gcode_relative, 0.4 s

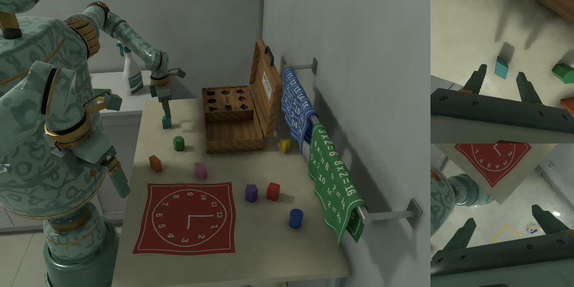R 320 -236 351, 6 17 -98, 94 -34 0, 110. L 212 441 74, 4 2 -100, 44 -90 0, 59. Base. Camera 642 -684 805, -17 78 -60, 98 19 -4

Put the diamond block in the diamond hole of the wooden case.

T2 G91 G1 X-1.6 Y0.4 Z-18.4 A0.0 B0.0 C0.2 S59.1
